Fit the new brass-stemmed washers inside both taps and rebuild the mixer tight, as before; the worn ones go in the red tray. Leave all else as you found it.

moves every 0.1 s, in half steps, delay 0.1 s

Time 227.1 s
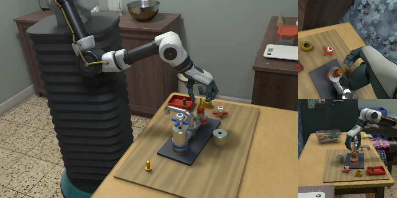C530 R538640483499600499600501498037t515521624i524573625m507573625r490540566l478539560e440606508

R499538502t500499500i500499500m500499500l501500500
R499524502i500500501
R499510502i500501501
hold
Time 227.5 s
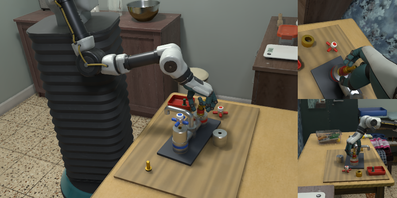C530 R538649484499600499600501498035t515522624i524572625m506572625r490540566l479539560e440607510

hold
Rt500505500i500493499m500495500
hold
Ri500494500m500495500
Rt500504500i500496500m500495500
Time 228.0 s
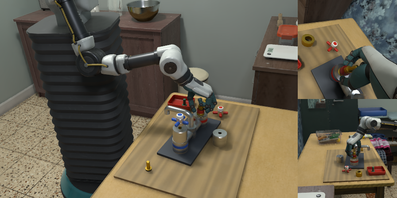C530 R538650484499600499600501498028t515525624i524567625m506569625r490540566l479539560e440607510

Rt500504500i500496500m500495500
Ri500495500m500495500
Rt499500500i499500500m500499500
Rt500505499i499499499m500499499l500500499
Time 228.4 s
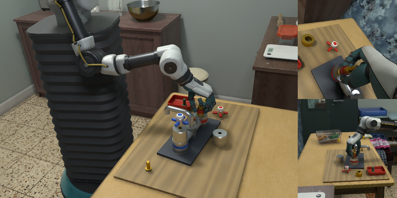C530 R538650484499600499600500498021t515527625i524563626m506564626r490540566l479539560e440607510

Rt500510497i499497498m500497498r500501498l500500498
Rt501512497i500495499m500495498r500500497l501500497
Rr500500497
R499488502i499494499m499494498r500500497l501500497
R499480502r500500497
